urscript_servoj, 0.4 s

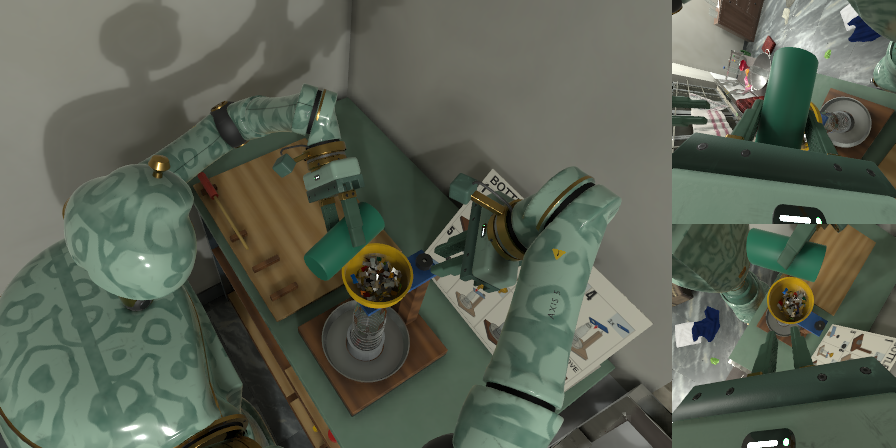R joints 147 35 -113 72 -70 126 -137, 466 -172 1271, -22 45 -87, 73 66 16, 20. L joints 95 25 -52 106 141 -88 112, 399 -37 1203, -19 -79 -58, -12 60 -79, 56. Torso joints 280. Base. Camera 132 -391 1845, 34 49 -80, 84 -54 2
servoj([2.5683, 0.6077, -1.9760, 1.2557, -1.2253, 2.1978, -2.3893]) # right
rq_move(209) # right
servoj([1.6659, 0.4376, -0.9111, 1.8431, 2.4604, -1.5365, 1.9577]) # left
rq_move(126) # left
set_torso([0.280])
set_base([0.000, 0.000, 0.0000])

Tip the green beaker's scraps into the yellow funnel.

servoj([2.5667, 0.6080, -1.9758, 1.2574, -1.2249, 2.1953, -2.3876]) # right
servoj([1.7410, 0.6162, -0.9258, 1.7659, 2.5441, -1.8927, 1.6948]) # left
rq_move(143) # left
set_base([0.000, 0.000, 0.0001])
